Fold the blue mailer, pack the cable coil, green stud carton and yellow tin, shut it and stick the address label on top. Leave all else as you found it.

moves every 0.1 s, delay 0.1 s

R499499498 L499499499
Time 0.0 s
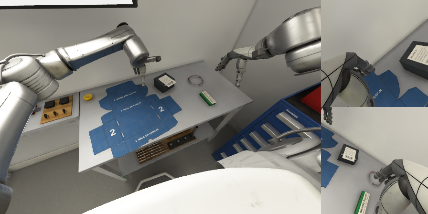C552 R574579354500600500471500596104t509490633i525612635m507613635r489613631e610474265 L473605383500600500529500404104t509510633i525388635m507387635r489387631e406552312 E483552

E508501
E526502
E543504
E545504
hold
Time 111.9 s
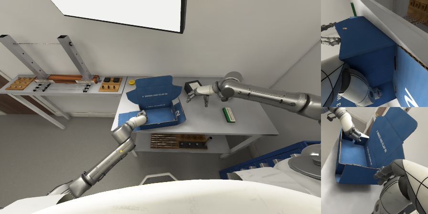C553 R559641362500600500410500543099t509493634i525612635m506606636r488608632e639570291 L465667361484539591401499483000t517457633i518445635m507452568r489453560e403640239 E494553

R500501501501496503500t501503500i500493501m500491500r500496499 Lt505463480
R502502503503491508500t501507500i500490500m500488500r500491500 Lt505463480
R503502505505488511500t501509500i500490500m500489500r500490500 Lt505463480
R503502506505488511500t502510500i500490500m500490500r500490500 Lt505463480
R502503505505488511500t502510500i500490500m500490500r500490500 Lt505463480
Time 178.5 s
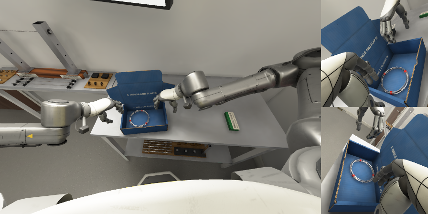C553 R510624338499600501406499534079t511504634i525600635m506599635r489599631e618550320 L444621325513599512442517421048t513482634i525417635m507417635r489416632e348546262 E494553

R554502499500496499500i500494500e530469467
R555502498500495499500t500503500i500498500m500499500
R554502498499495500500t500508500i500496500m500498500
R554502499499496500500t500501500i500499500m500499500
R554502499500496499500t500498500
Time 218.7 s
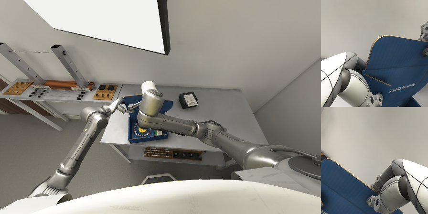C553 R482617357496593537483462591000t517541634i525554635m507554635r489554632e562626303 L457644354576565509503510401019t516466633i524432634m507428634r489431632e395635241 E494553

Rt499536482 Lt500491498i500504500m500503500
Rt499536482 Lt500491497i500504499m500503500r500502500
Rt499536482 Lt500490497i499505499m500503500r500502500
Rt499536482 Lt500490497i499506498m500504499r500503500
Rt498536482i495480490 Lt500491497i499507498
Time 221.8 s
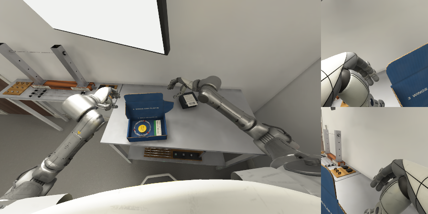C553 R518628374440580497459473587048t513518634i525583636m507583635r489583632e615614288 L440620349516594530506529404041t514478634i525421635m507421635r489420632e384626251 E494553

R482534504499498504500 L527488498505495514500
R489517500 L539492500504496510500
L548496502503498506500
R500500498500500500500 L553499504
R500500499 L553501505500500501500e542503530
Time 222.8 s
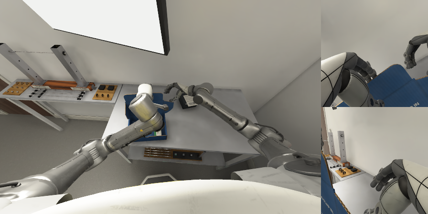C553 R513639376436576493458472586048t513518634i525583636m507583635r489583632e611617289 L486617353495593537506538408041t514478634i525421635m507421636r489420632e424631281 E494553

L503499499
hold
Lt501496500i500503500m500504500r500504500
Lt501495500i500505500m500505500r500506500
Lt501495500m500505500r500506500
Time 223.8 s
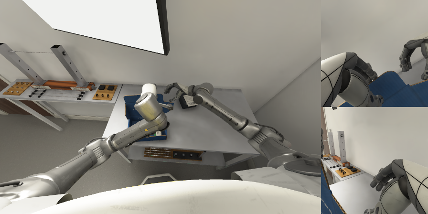C553 R513639376436576493458472586048t513518634i525583636m507583635r489583632e611617289 L489617353495593537506538408021t515468634i525430635m507432636r489431631e428631282 E494553

Lt501495500i500505500m500506500r500505500
Lt501495500i500505500m500506499r500506500
Lt501495500i500505500m500506499r500505500
Lt501495500i500505500m500500499r500506500
Lt501495500i500505500r500506500
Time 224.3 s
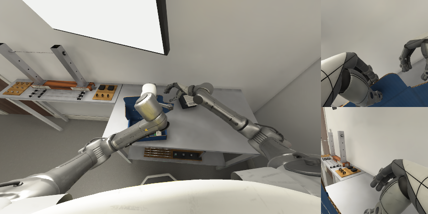C553 R513639376436576493458472586048t513518634i525583636m507583635r489583632e611617289 L489617353495593537506538408005t517460634i525438636m507441635r489440632e428631282 E494553

Lt501495500i500505500m500498500r500501500
Lt500499499i500501499r500502499
L499501499t502485494i498508497m500504499r500505498
Lt503471486i497515492m499509496r500506497
Lt505462480i496521490m499511495r500508497
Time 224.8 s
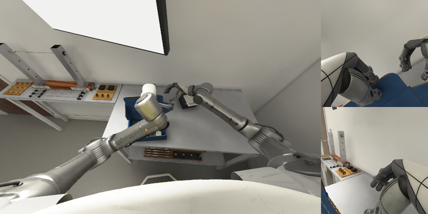C553 R513639376436576493458472586048t513518634i525583636m507583635r489583632e611617289 L489617354495593537506538408000t517457634i525442635m507441634r489441632e428631282 E494553

Lt504464480
Lt504464481i496520490r500508497
Lt504465481
Lt504465480r500509496
Lt504465480
R497498498 L497500499t504465481
Lt503465481
R498499499 Lt503465481i497521489
Lt503465481
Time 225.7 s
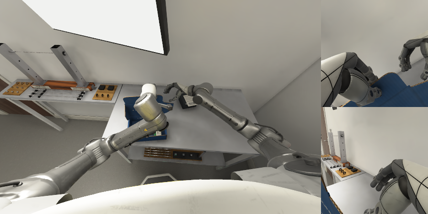C553 R513639376436576493458472586048t513518634i525583636m507583635r489583632e610617289 L488617354495593537505538407000t518455633i524442635m506442634r489442632e427631282 E494553

Lt503466481
R499499497 Lt503466481
R500500488500501499500 Lt503466481
R501500478 Lt503466481
R501501473500502500500 Lt503466481
R501502472 Lt502466481
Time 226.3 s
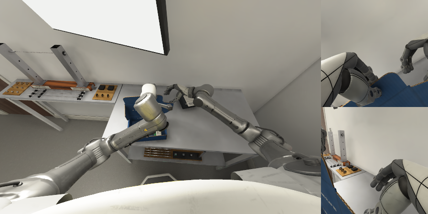C553 R513639371436577494458473587048t513518634i525583636m507583635r489583632e611619285 L488617354495593537505537407000t518455633i524442635m506442634r489442632e427631282 E494553

R498503473499501500500 Lt502466482
R494504474 Lt502466481i497520490
R489504477 Lt502465481
R485503479 Lt502465481
R481503483t499495500 Lt502465481
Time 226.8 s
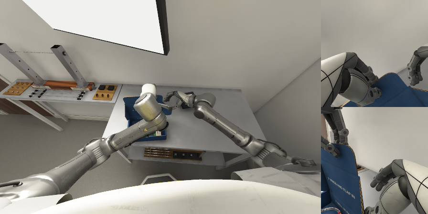C553 R512641359436577495460473588044t514522634i525583636m507583635r489583632e611625274 L488617354495593537505537407000t518456633i524443635m506442634r489442632e427631282 E494553

R478502488m499499500 Lt502466482m500509495
R479503493499501502500i500499500 Lt502466482
R481502497497503504500t500501500i500498500m500498500r500498500 Lt501466482
R484502499496504504500t500501500i500499500m501500500r500496500 Lt501466482
R487502500495505504500t501515498i500492499m500496499r500494500 Lt501466482
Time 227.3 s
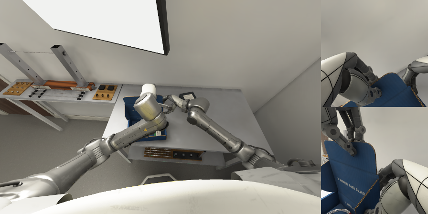C553 R502643354434575494462474589048t513518634i525582636m506582635r489583632e603631270 L488617354495593537505537407000t518456633i524443635m507442634r489442632e427631282 E494553

R489502500495505504500t501513498i500493499m500497499 Lt501466482
R490501501495505504500t500506500i500496500r499496500 Lt501466482
R491501502495505504500t499504500i500495499m500498500r499496500 Lt501466482
R492501503494505504500t499505499i500495499m500497500 Lt501466482
R493501503495505504500t500507499m500497500r500497500 Lt501466482
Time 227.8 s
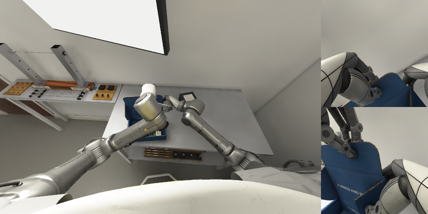C553 R497643354428569493472480594035t515526634i525576635m507578634r488575632e594636268 L488617354495593537505537407000t518456633i524443635m507442634r489442632e427631282 E494553

R494501503495505503500t500507499i500497500m500497500 Lt501466482
R496500503495505502500t500506499r500498500 Lt501466482
R497499503495504501500t500507499i500497500m500497500r500498500 Lt501466482
R498498502497503501500t500508499i499496500m500497500r500497500 Lt500466482
Rt500509498i499496499m500497500r500497500 Lt500466482
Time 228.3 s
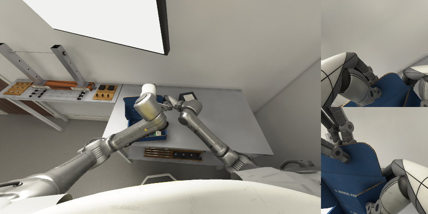C553 R495644356424565493481489598024t516532633i525571634m507574634r488571632e588639266 L488617354495593537505538407000t518455633i524443635m507442634r489442632e427631282 E494553

Rt500510498i500495499m500496500r500497500 Lt500466482m499510495
R500499499t500510497i500495499m500496499r500497500 L500499499500500500500t500466482
Rt500510497i500495499m500496499r500497500 Lt500466482
Rt500510497i499494499m500496499r500497500 Lt500466482
Rt500509497i499493498 Lt500466482
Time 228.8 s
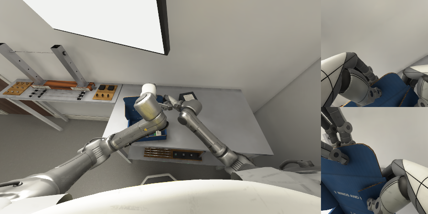C553 R495644356424564493483489598011t517540632i524565634m507568634r488567632e588640266 L488617354495593537505537407000t518456633i524443635m507442634r489442632e427631282 E494553

Rt500509498i499492498m500497500r500498500 Lt500466482
Rt499509497i499491497m500497500r500498500 Lt500466482
Rt499506498r500498500 Lt500466482
Rt499509497i499490497m500497499r500498500 Lt500466482
Rt500513495i499488496m500496499 Lt500466482
Rt500515495i499488496 Lt499466482
Rt500517493i499486495m499495498r500498500 Lt499466482
Rt500518493i498485495m499494498 Lt499466482i497519490
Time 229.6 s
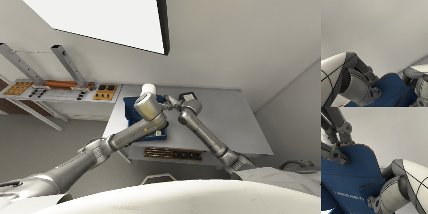C553 R495644357424564494483489598004t518543632i525563634m506563634r488562632e588640266 L488617354495593537505537407000t518456633i524443635m507442634r489442632e427631282 E494553

Rt500519492i498484494r500494498 Lt499476489i498514494m499507496r500506497
Rt500520491i498483493m500493497 L499496499t499493498i500504499m500502499r500502499
Rt501522490i498483493 L499492498t500501500i501500500m500499500r500499500
Rt501524489i497482492m500493497 L500487497i499499500
Rt501525489 L500482495502500500500t500499499m500499500r500499500
Rt500522491i497483494m500494498 L499477494506499499500t500499499i500499500m500499500r500499500
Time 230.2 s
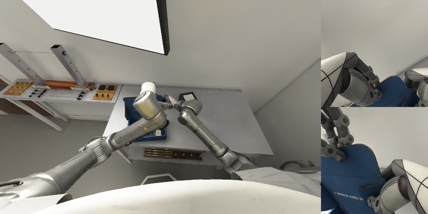C553 R495644356424564493483489598003t517543632i526562635m506562634r488560632e588640266 L488614353495593537505538407002t517459634i524441635m507441634r488441632e428630283 E494553

Rt500521492i497484494 L498475498510498499500t500502499i500497499m500496499r500497500
Rt500521491 L497483516511499500500t499507500i500492500m500493500r500491500e491492509
Rt501525489i496482492m499493497 L496495533510500500500t498511501i500489500m500490501r500491499e485491510
Rt500521490i497484493m499494497 L496510530506500500500t498512501i501488501m499488502r500490499e486496502
Rt500523489i497483492 L498521515t498512501i501489501m499488501r500489500e490503493
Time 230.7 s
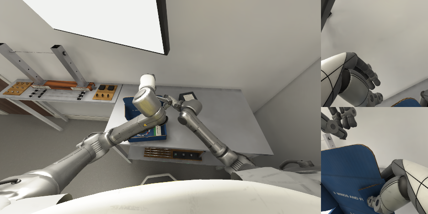C553 R495644357424564494483489598003t517542633i524562635m506562634r488560632e588640266 L487606362495585552507552415019t516467634i524431635m507431635r488432631e426627287 E494553

Rt501527487i497481491m500493496 L499518495499500500500t498510500i500490500m499490500r500489500e495506489
R499500498t502530485i497479490m500492496r501495498 L501511481497500499500i500494500m500495500e500508489
Rt502532484i498479490m500492496 L502511474494500499500t499507500m500498500e504509488
Rt502533483 L502514474491500499500t499507500e506509488
Rt502534483i496482491r500495498 L501516479490500499500t499508500
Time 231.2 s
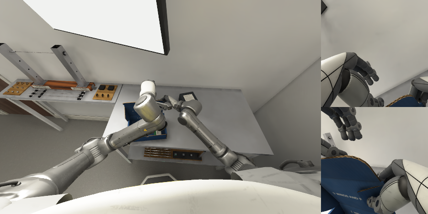C553 R495644356424564493482489598003t517541633i524559634m507561634r489561632e588640266 L488614357496588547507547412038t515474634i525420636m507420635r488419631e424630283 E494553

Rt502534482 L500517485490500500500t499509500
Rt502535482 L500517490490500500500t498509501
Rt503535482m499493497 L500519492489500499500t499508501
Rt503536481i493486493 L500521495489500499500t498510501
Rt503537481 L499521498491500500500t498511501
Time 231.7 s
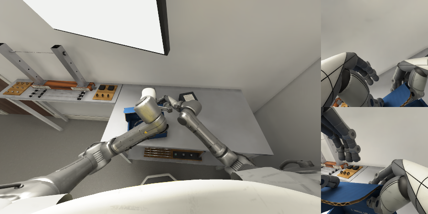C553 R495645356424565493482489598003t517539633i529557633m506560634r489562632e588640266 L488624350498596529508529405039t514475633i525420636m507420635r488419631e428634279 E494553

Rt503536481 L499514500495500500500t498512501
Rt503536481 Lt498512501
Rt503536481i495485492 Lt498512501
Rt503536481i495484492 L499502498
Rt503536481
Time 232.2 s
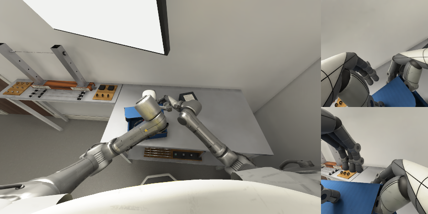C553 R495644356424564493482489598003t517540633i526558633m506561634r489562632e588640266 L488628350498597523508523403045t513482634i525420636m507420635r488419631e430634277 E494553

Rt503536481 Lt499506501
Rt502533485i495485493 Lt499504501
R499497500t501516494i497494497m500497498r500497499 Lt499503501
R498497502t500499500i500500499m500501500r500501500 L499502499t500502500
R498498501500500499500i501500500 Lt500501500
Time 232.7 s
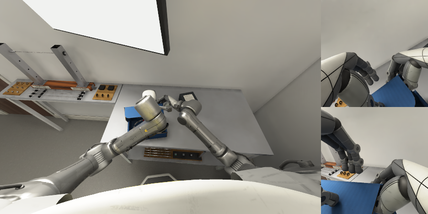C553 R494644357424564493482489598004t517539634i526558633m506561634r489562632e587640266 L488628350498597523508523403047t513483635i525420636m507420635r488419631e429634277 E494553

R499498498501499498500i501501500m500501500r500501500 L499503499t500501500
R503498495502499498500t500501499i500502500m500502500r500502500 Lt500500501
R507497495502499498500t500500499i500502500m500503500r500503500 L500502499t500499500
R513496496502499498500t499496499i500506500m500506500r500505500
R519495497502498498500t499492500i501511501m500510501r500510499 L499502499t500498499
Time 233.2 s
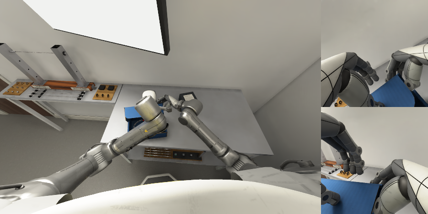C553 R496643356426567494481487597012t516535634i528562634m506565634r489566632e589639266 L488629350498597523508523403047t513483635i525420636m507420635r488419631e429635277 E494553

R524494502504495496500t498489500i499516501m500512501r500510499 L499503500t501497500
R526492508508491494500t498487500i498515501m500512501r500511499
R525493511510489494500t498490500i497511500m500511500r500510500 L500503500t500497500
R523497511510488493500t499491500i498509500m500510500r500511500 L500504500502500500500
R515505509508487493500t499492500i499509500m500510500r500511500 L499505500503500500500t501497499
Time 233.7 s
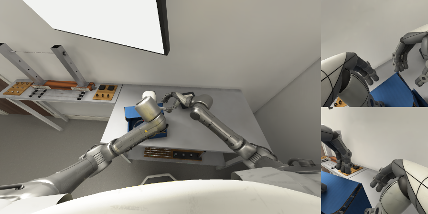C553 R509641359433574493466477591048t513519633i525583635m506583635r489582631e605630272 L488629350498597523508523403044t514480634i525420636m507420635r488419631e429635276 E494553

R507514508506486493500t498491500i500510500m500510500r500511500 L498505500503500500500i500501500m500501500e493500499
R499521507505485493500 L498506501499500500500t500498500r500502500
R495526507503485492500m500503500 L498507502495500500500t500493499i500505499m500502499r500503500
R493529506502485492500 L499507499495500500500t501486497i499508498m500504499
R492529506502485492500 L500508493497500500500t502479495i499512497m500506498
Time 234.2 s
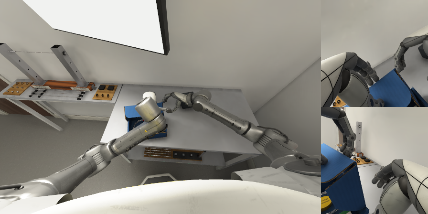C553 R512652363447583484439476576069t512509634i525594635m506594635r489594631e614616286 L488632350498598520508521402036t515474633i525423635m506422635r488422631e428635276 E494553

R492533504503486493500 L500511483502500500500t501482496i499510498m500505499r500504500
R492539501502488494500 L500516474509499500500t500488497i500507499m500502500
R491536496501493496500 L501522470512500501500t499494499i500507500m500502501r500506500
R490527491 L501526471512500501500t499498500i500504500m500501501e479510465
R491517489 L500529474511500501500t500499500i500501500m500501500r500501500e479507468
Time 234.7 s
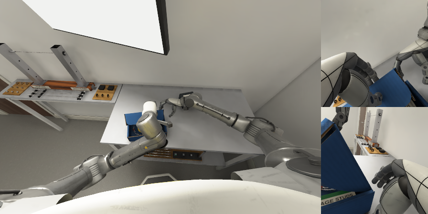C553 R508671364459588477423480561069t512509634i525594635m506594635r489594631e607613298 L489639339497595532508532405021t516465632i525428635m506427634r488428631e424639266 E494553

R492507490 L500530478510500501500t500499499i500499499m500499499r500496500e482505471
R491503489i500498501 L500522486506501501500t500499499i500498499m500498499
R490502488i501496501 L499511495t500499500i500498500r500497500
R491501490 Lt500499500
R495501492i503492501 Lr500499500
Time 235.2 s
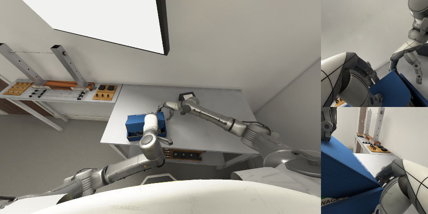C553 R504674360459589478424480562072t512508634i522599635m506594635r489594631e605617295 L490648332496590542507543410026t516467632i525426634m507425634r488424631e418642254 E494553

Ri503491501 Li500501500
Ri503490501 Lt501496499i500502500m500501500
Ri503489501
Ri504488501 L498505502502498500500i499500500m500499500r500499500
Ri504487501 L498513504503494500500i500499500
Ri504486501 L499520504504492500500t500498500i500498500m500498500r500498500
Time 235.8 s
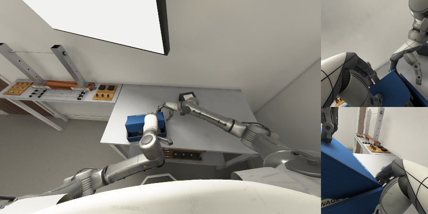C553 R504674359459588478425480563072t512508634i522599635m506594635r489594631e605618294 L490649332496590543508543410025t516468632i525427634m507426634r488423631e418642253 E494553

Ri504485501 L499523502504495501500t501494499
R497501495i505484501 L498522501503498501500i500498500m500498500r500498500
Ri505482500 L497519501501499500500t503485498
Ri505482500 L498515501499500499500t503483498i500498500m500498500r500498500e497499500
Ri505481500 L498513501497500499500t504480497e498499502
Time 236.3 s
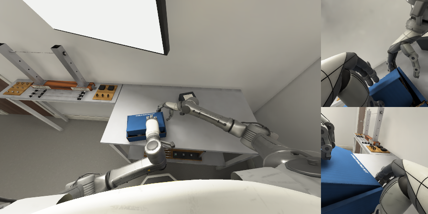C553 R504674360459588479425480563071t512508634i523598635m506594635r489594631e604618295 L490658331492589545514546412040t514480633i525424634m507423634r488421631e420643249 E494553

Ri505481500 L498510501495500499500t503484498i500496501m500496501r500496500e501500502
Ri505481500 L499506501492500499500t502489499i500494501m500494501r500495500e504500503
Ri504481499 L499503501490500499500t501491499i500494500m500495501e506500505
Ri503482499 L499502501489499498500t501492500i500496500m500497501
L499502501489499498500
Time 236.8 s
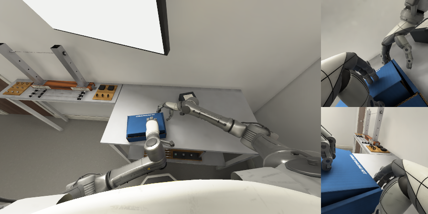C553 R504674360459589479425480563069t512508634i526593635m506594635r489594631e604618294 L490663329494594532514533407048t513481634i525418635m507417635r488415631e421644249 E494553

Ri501487500 L500502501489500498500t501491499i500498500m500498500r500499500
R502495497i501489500 L500503500489500498500t502490499m500498501
R511482503500498499500i501491500 L499504500488500498500
R521471506502498497500 L499504501487500498500i500499501m500498502r500499500e507498511
R528469501505500494500i500496499 L498505502484499497500e509498513
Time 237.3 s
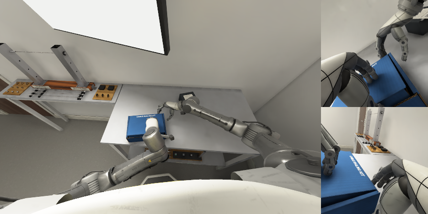C553 R506672360459589478424481562065t512508634i527586636m506594635r489594631e606616295 L490664328497599513515513402056t512486635i525414635m507414634r488414631e426644251 E494553

R530475495507502491500i498508500 L499506502484499497500e511498512
R530479491508503489500i497512500 L499505501487500498500t501494499
R529480490509503488500i498510500 L499502499491500498500t499506500i500500499m500501500
R529482489509503487500 L499501498495500499500t498509501
R528482489509503487500 Lt499509501
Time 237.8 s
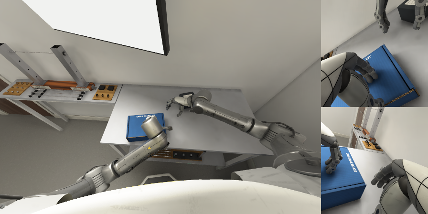C553 R523659359475596491424486563068t512508634i525592635m506594635r489595631e620609289 L490666328501599489516489402048t514476633i525412636m506413636r488413631e430643255 E494553

R528482489509503488500 L499502499m500501500
R524485491507503490500
R513492495504501494500 Li500501501m500501500
R503498498501500498500
R499500500
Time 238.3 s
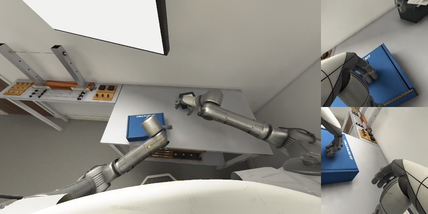C553 R536651355493600506425491565069t512508634i525593635m506594635r489595631e628605282 L490666329501599488516488402056t513485634i525413635m506413635r488413631e430643256 E494553

Li501501500
hold
hold
Rt500498501i499503501m500497499r500499500
Rt499493501i497508501m499479492r499489499
R499499499t498488500i494514500m499461473r499465484
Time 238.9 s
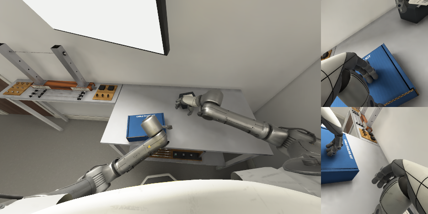C553 R537652355493600505425491565070t511507634i524596636m506591634r489594631e628605282 L490666329502599488516488402055t513485634i525414635m506414635r488413631e430643256 E494553

Rt498486499i493513499m500461457r500452458
Rt498489499i494509498m502478458r501467450
Ri497504499m501493475r502487464
Rr501498485
Rm500500497r500499493
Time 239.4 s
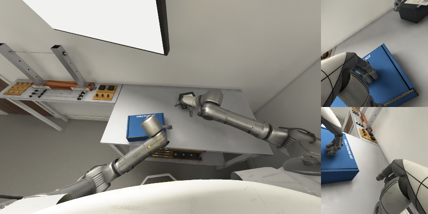C553 R537652355493600505425491565073t509490633i516611634m507547582r489543577e628605282 L490666329501599488516488402055t513485634i525414635m506414635r488413631e430643256 E494553

Rt500503501i500499501r500500495 L499500498t500499499i500501500m500501500r501501500
R505502499504503502500t501506501i500496501 L498485498500501500500t501495500i500505500m500504500r501504500
R511505498509506506500t501509501i500492501 L496466499500503500500t501492500i500508500m500508500r500508500
R515507496512508507500t502510500i500490500 L490467500500508500500t502490500i500510500m500510500r500510500
R516507497513508507500t502509500i500490500 L482482501500514500500t502490500i500510500m500511500r500511500
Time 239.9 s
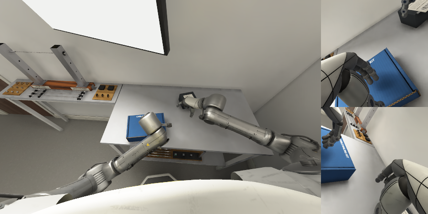C553 R540653355488598514429482568061t510498634i516604636m507547580r489543571e629608275 L489657328501599488513488401043t514479634i525420635m506420635r489420631e431643258 E494553

R515507497513508508500t501508500i500491500 L476493502501517500500t502490500i500510500m500510500r500510500e462493504
R514508498513508508500t502509500i500490500 L474497502501518499500t501492500i500505500m500505500r500504500
R515509498513508507500t502509500i500490500 L475498501501518499500t500497500i500505500m500505500r500504500
R516509498513509507500t502509500i500490500 L477497501501518499500i500501500m500501500
R516509497513509507500t502509500i500490500 L477497501501518499500t500495498i499504499m500502499
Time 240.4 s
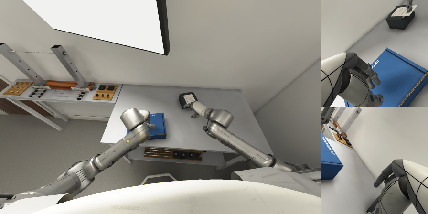C553 R548657356479590538444457570038t512513634i516587636m507547580r489543571e625620251 L477654330498599490481490402019t516467634i525432635m506432635r489431631e413639259 E494553

R515509497513509507500t501509500i500490500 L476497502501517499500t500501500i500501500m500501500
R515509498513508507500t501507500i500494500 L476497502501517499500t500499500
R515509498513508508500t501507500i500495500 L476497502501517499500t500493498i500504499m500502499
R515509498513509508500t500505499i501490498m500500499 L476498502501518499500t501484495i499509497m500504498
R515509498513509508500t500499500i500498500m499500500 L476498501501518499500t500502501i500499500m500500501
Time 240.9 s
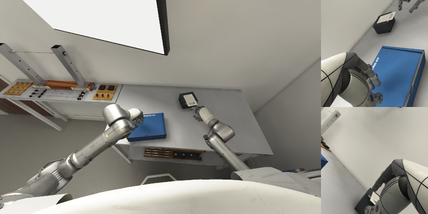C553 R556661356474575561462434565020t514525634i517575636m507547580r489543571e609632230 L465653332496600493450492414010t517461633i525436635m506434634r489432631e394631258 E494553

R515509499513509507500t500501500i499501500m500500501 L476497501501517499500t499503502i500499501m500500501
R515509499513509507500t500506499i500495499m501500500 L477497502501517499500t498509503i500495502m500498501
R514510502512509507500t502518496i502483495m501500497r500501497 L477497502501517499500
R512511506512508507500t500500501i500502500m499500500r500501500 L477497501501518499500
R506512518510506506500t499495501m499500501r500500501 L476497502501518499500
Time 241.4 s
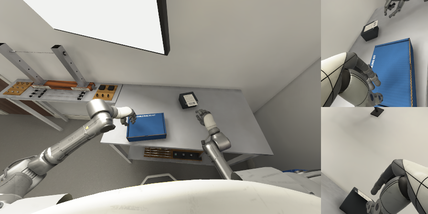C553 R565665358477555580482416552002t516536632i518562633m507547578r489544569e590640221 L452652333496600496424494435015t516465634i524434635m506433635r489432631e377618258 E494553

R499512531506504504500 L477497502501517499500
R496508526 L477498502500517499500
R498503511500501500500t500499500 L478497502500517499500
L485497500501511499500
hold
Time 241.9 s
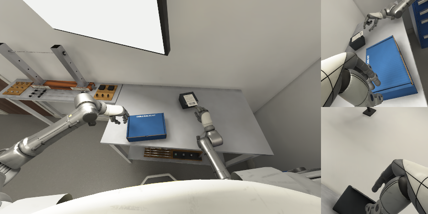C553 R565670367478547585488412546016t515528634i517573635m506547580r489543571e582644231 L440651334497600499407497462016t516466634i524434635m506433635r489432631e365603259 E494553

L500499498500501500500
hold
R500500500
L500500500
hold
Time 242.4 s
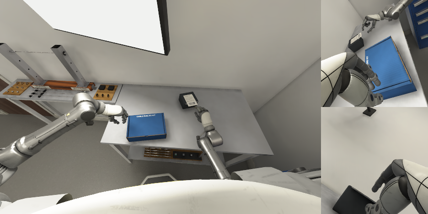C553 R565669368478547585488412546016t515528634i517573635m506547580r489543571e581644231 L440651334497600500407497464016t516466634i524434635m506433635r489432631e363602259 E494553

hold
R502499499
hold
R501500499
hold
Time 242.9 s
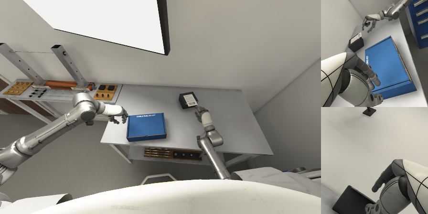C553 R565669368478547585488412546016t515528634i517573635m506547580r489543571e581644231 L439651334497600500407497464016t516466634i524434635m506433635r489432631e363602259 E494553

hold
R497500511
R494501522500501500500
R494501524
R496501519
R496499515
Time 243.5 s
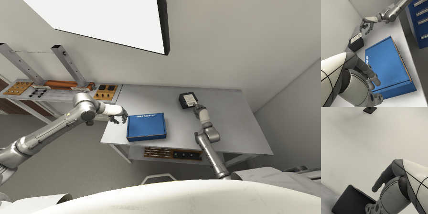C553 R563670375479547586489412546016t515528634i517573635m506547580r489543571e579645238 L439651334497600500407497464016t516466634i524434635m506433635r489432631e364602259 E494553

R497498512
R499499507
R500499502
R500499500
Rt500501500i499500500
